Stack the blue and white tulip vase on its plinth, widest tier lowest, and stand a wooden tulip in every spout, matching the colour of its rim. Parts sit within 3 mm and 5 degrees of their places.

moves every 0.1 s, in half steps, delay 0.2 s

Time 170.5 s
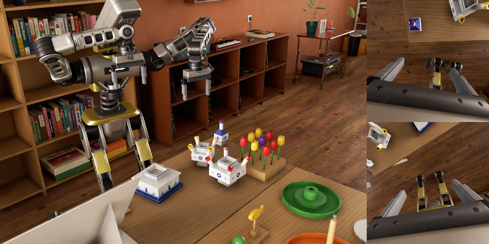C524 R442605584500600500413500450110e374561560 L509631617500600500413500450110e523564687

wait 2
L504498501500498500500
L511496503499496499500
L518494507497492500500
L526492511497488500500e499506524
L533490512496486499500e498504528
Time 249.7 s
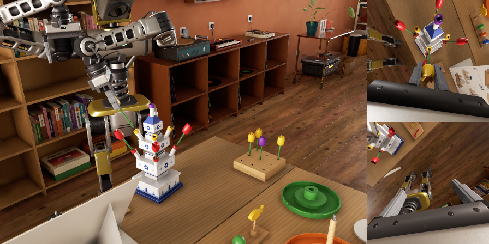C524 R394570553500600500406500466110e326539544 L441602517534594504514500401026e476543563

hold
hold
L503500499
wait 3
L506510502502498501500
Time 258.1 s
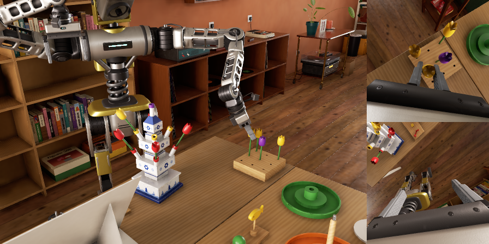C524 R394570553500600500406500466110e326539544 L564654563548588499498500400025e551568623

L439448415509536508500
L438452414508536510500e482476434
L436452413506534509500
L436454416506534509500
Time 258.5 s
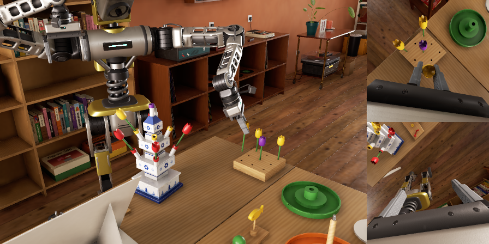C524 R394570553500600500406500466110e326539544 L554642549543590494477504403025e549564616

L431454419508536510500
L429454420508536510500
L425454425507536507500e463480436
L423454428507536507500e460478439
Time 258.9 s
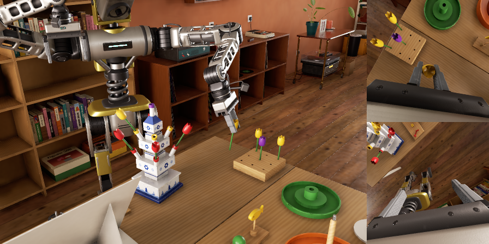C524 R394570553500600500406500466110e326539544 L541632531534593489453507412025e544560602

L419452430506534509500e455482438
L416454435508534510500e451486440
L412454440508536510500e447486442
L410452444508536510500
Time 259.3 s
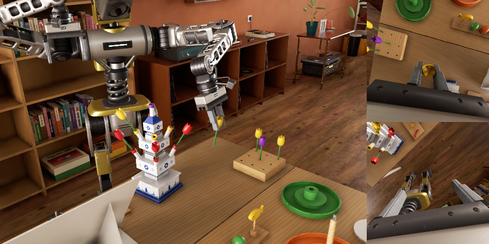C524 R394570553500600500406500466110e326539544 L524622515525596487431508428025e536556589

L407452449506534509500
L406454453507534507500
L404456456507536507500
L403458458509536508500e419488455
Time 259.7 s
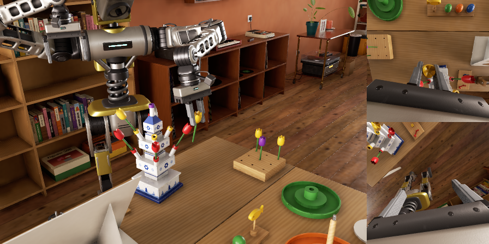C524 R394570553500600500406500466110e326539544 L505612503514598487414506449025e524553577

L402462462506534509500
L407470466506532509500
L429490480505524506500
L453506495502516504500
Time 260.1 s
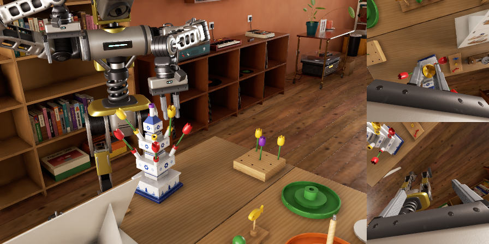C524 R394570553500600500406500466110e326539544 L484603494505599490404503473025e507551567

L480508501501508503500
L494504501
hold
hold
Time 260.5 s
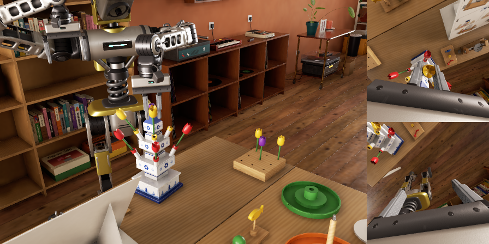C524 R394570553500600500406500466110e326539544 L473602492501600492401500486025e498553563

L499512504504500498500
L498524511506502499500
L497530515506502499500
L499528516
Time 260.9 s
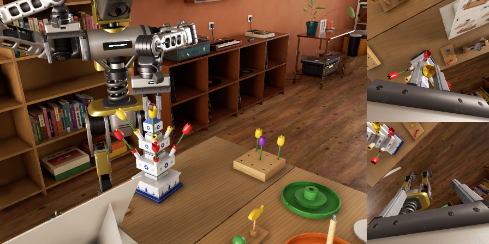C524 R394570553500600500406500466110e326539544 L473603492501600494401500486025e498553563

L499528516
L497528515
L498522511e512504503
L499516509500500500519e509498504
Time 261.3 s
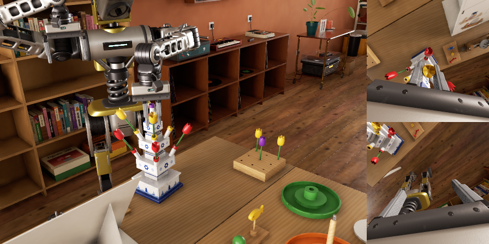C524 R394570553500600500406500466110e326539544 L472610496501600496401501487025e501556564

hold
hold
hold
hold
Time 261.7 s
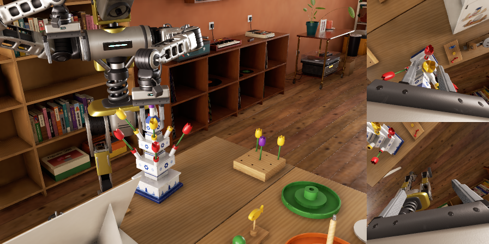C524 R394570553500600500406500466110e326539544 L472613498501600496401501487044e503556564

hold
L502476487
L506452477
L516432487
L531432511502498501500
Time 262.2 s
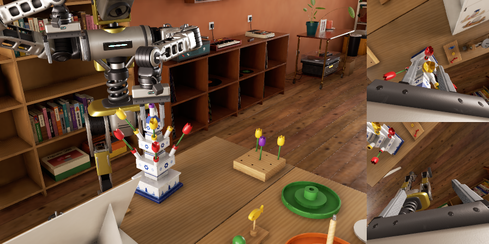C524 R394570553500600500406500466110e326539544 L472610496501600496401501487044e502556564

L544456549503498502500
L550488580503498502500e600480551
L552510598503496502500e609488564
L550518604505496503500
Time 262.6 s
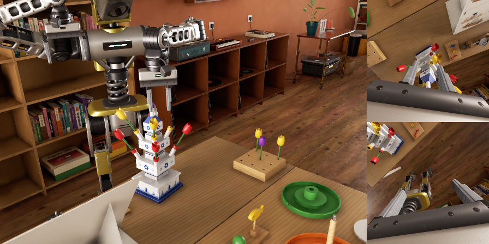C524 R394570553500600500406500466110e326539544 L479599501500600497401500486044e506550567

L549522606506498502500
L551524603506498502500
L555528600505496503500
L560530597505496503500
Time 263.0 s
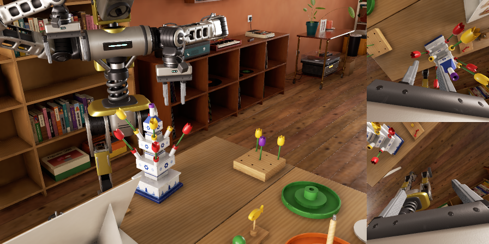C524 R394570553500600500406500466110e326539545 L490602523499600499401499484044e527549581

L566534591506498502500e557516587
L571538584506498502497e549518589
L575542578505498503500e541524589
L580544571506496502500
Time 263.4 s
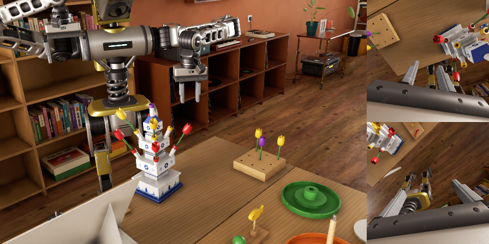C524 R394570553500600500406500466110e326539545 L503608542497600502402498482044e542553600

L584546562506496502500
L588550552
L592552546503498502500
L594552540505496503497
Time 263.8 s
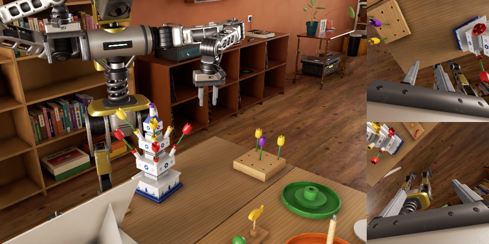C524 R394570553500600500406500466110e326539544 L520618557495600506402497479041e550559618

L596554534
L596556526504498501500
L597556525504498501500
L596554526504498501500e502508508
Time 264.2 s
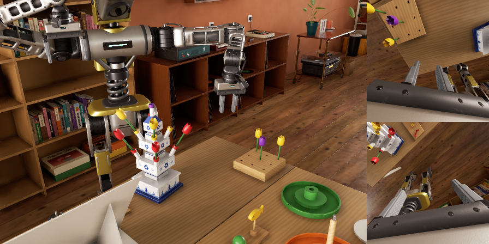C524 R394570553500600500406500466110e326539544 L540629565493599508403495477038e551564631

L597554528504496501500e502506501
L596554526504496501497e498510492
L580546521e499512487
L562536516
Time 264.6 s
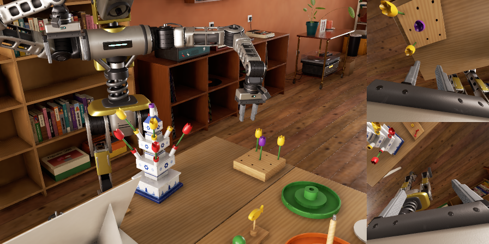C524 R394570553500600500406500466110e326539544 L561641570492599512403495475038e551566632

L535520509500500500500
hold
hold
hold
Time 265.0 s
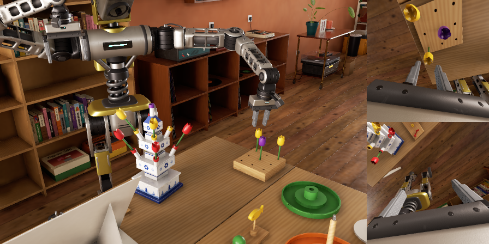C524 R394570553500600500406500466110e326539544 L572648574491599512404494474035e551569630

hold
hold
L498520499
L497540498500498500500
L497552498
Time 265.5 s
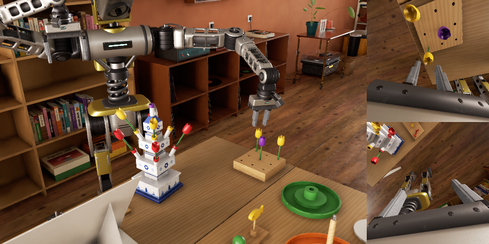C524 R394570553500600500406500466110e326539544 L572648573491599512404494474035e551569630

L497552501
L497546501
L498536499
L500520500
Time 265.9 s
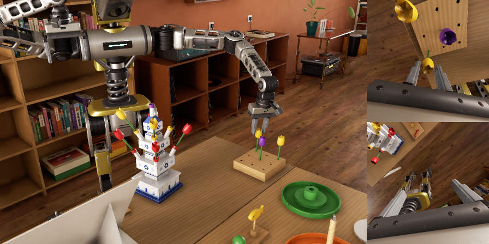C524 R394570553500600500406500466110e326539544 L572657573491599512404494473035e551572627

hold
hold
L500498500500500500465
hold
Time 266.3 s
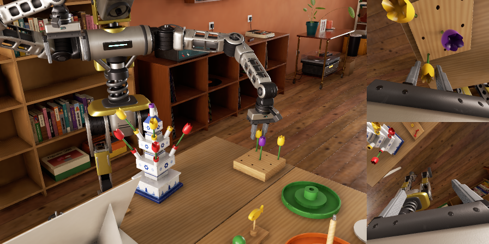C524 R394570553500600500406500466110e326539544 L571662573491599512404494473035e551574625

hold
hold
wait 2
L500482500
L498462499
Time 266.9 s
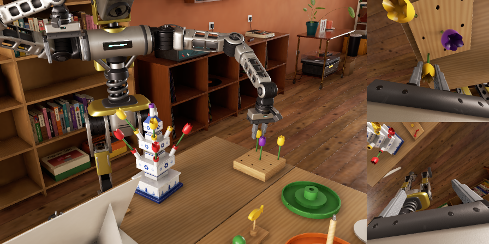C524 R394570553500600500406500466110e326539544 L571662573491599512404494473026e551574625

L489446498498500499500
L476440496496498499500
L447440488491498499500
L422442483489498498500e504476537
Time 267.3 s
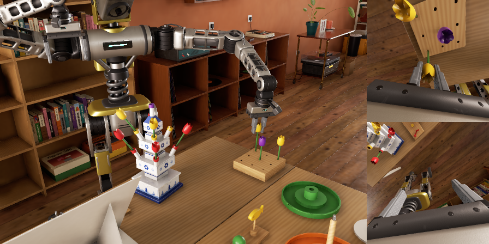C524 R394570553500600500406500466110e326539544 L570653573492599511404495473026e551572628

L409446481489496498500
L406450482488496499500
L404452481488496499500
L404452481488496499500
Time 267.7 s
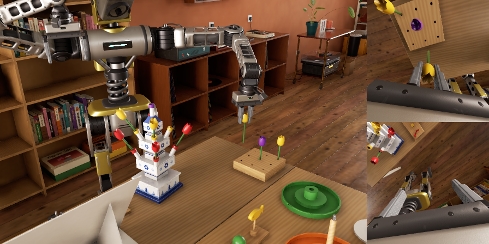C524 R394570553500600500406500466110e326539544 L553641569493600503404495471026e551567636

L403452480488496499500
L404454481488498499500
L404452481488498499500
L404452481488496499500e501482474
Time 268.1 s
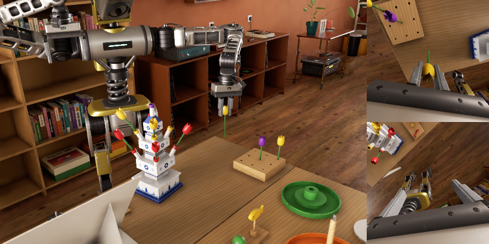C524 R394570553500600500406500466110e326539544 L533631565495600494405493469026e551566638

L404454481488496499500
L403454480488496499500
L404454481488496499500
L404452481488496499500
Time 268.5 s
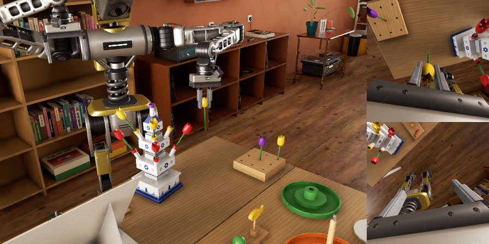C524 R394570553500600500406500466110e326539544 L513621561496599485406492468026e551563633

L404452481488496499500e482466423
L404452481488496499500e474458417
L403454480488498499500e466456411
L404456478488498499500e455454409
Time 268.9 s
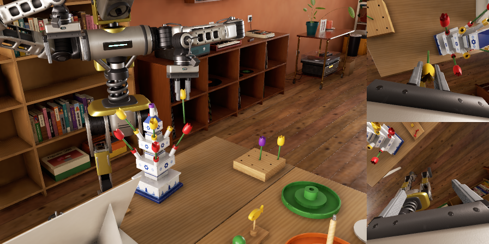C524 R394570553500600500406500466110e326539544 L492611557498597477406490466026e549557618

L408462476488496499500e447458411
L414472473488496499500
L436488473491498499500
L461504479494498498500
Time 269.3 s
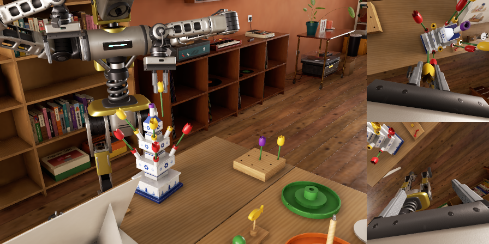C524 R394570553500600500406500466110e326539544 L472602552500595469407489465026e540548599

L485508487
L496504495499500502500
hold
hold
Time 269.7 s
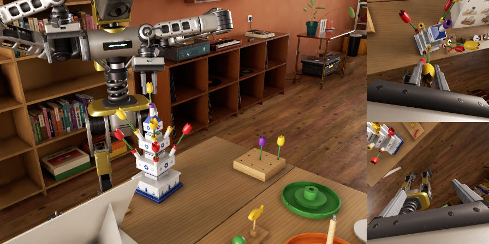C524 R394570553500600500406500466110e326539544 L465602549502594465407488464026e533545589

hold
hold
L502500501
hold
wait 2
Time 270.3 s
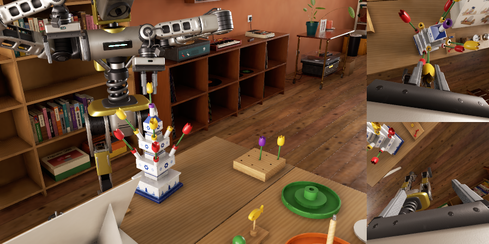C524 R394570553500600500406500466110e326539544 L465602549501594465408488464026e533546589

L502512494497500501500
L502524487
L503530485
L503528485499502502500
L503528485
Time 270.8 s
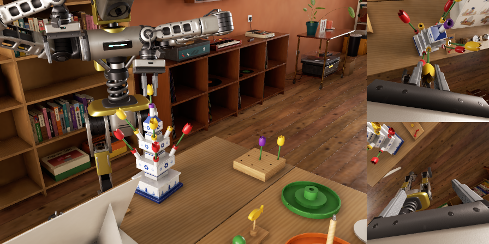C524 R394570553500600500406500466110e326539544 L465605547501593464408487464026e533547589

L503526485
L502522487
L500516490500500500518
L501508496
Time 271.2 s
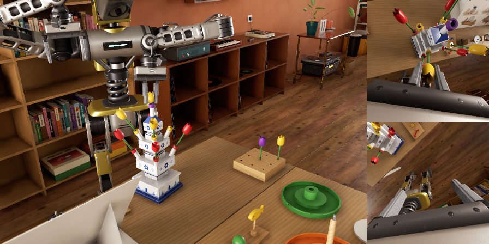C524 R394570553500600500406500466110e326539544 L466611544500593464407486465026e534551588

hold
L500500500
hold
hold
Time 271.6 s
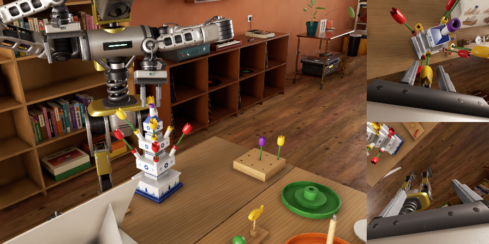C524 R394570553500600500406500466110e326539544 L466613543500593464407486465044e533552587

hold
L498476513
L501452527e505466518
L519438540500498500500
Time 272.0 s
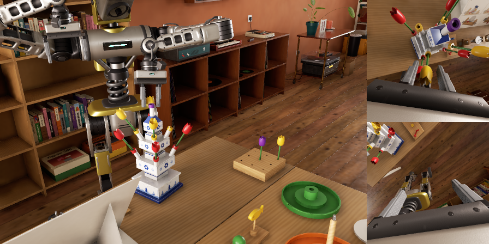C524 R394570553500600500406500466110e326539544 L466613543500593464407486465044e533552587

L544444542501496498500
L575474532503496499500
L600508517503498499500
L610532509504496498500
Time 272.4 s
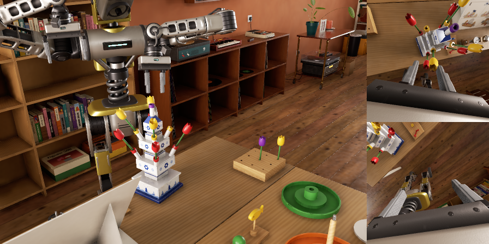C524 R394570553500600500406500466110e326539544 L472601551501593464408487464044e537546595

L610540505504496498500
L608544501504496498500
L607546500503496499500
L607544500503496499500
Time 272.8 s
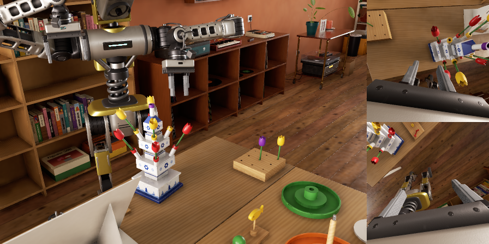C524 R394570553500600500406500466110e326539544 L495607553502594466409488461044e548555615

L607544500504496498500
L605544502502496497500
L605544502501496498497
L605542502503496499500
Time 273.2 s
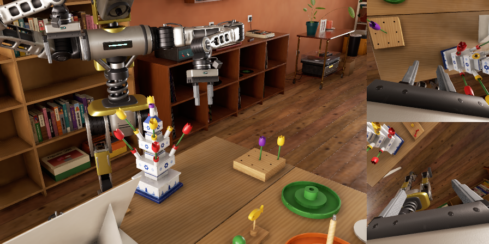C524 R394570553500600500406500466110e326539544 L517617553503595469410489458044e551562631

L607542500504496498500
L607544500e495502514
L607544500501496498500
L607542500503496499500
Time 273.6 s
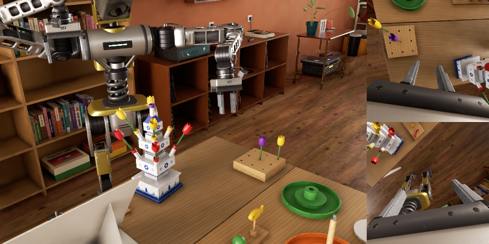C524 R394570553500600500406500466110e326539544 L540626553505596471411491456041e551565639

L605544502504496498496
L607544500502496497500
L605544502501496498500
L605542499503496499500
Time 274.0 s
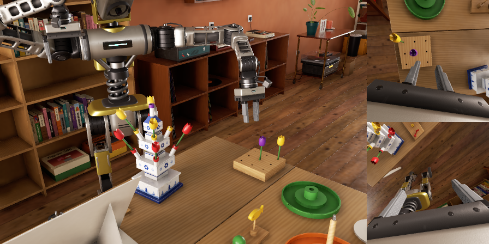C524 R394570553500600500406500466110e326539544 L563636553506596473412492453037e551566639

L602542499504496498500e499510451
L588536499e498510450
L568526500501498498500
L536514500
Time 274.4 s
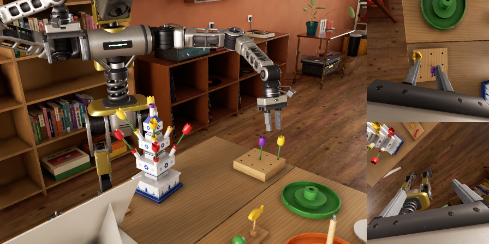C524 R394570553500600500406500466110e326539544 L585645553507597475413494451037e551569630

L513504499
hold
hold
hold
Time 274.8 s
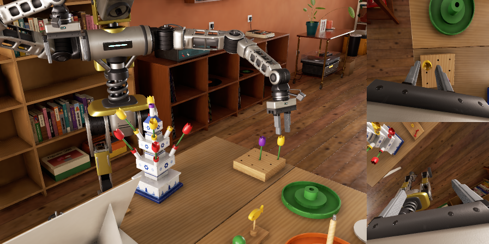C524 R394570553500600500406500466110e326539544 L592647553508597476414494450037e551571625

hold
L500520500500498500500
L497540501
L496552499
L498550499
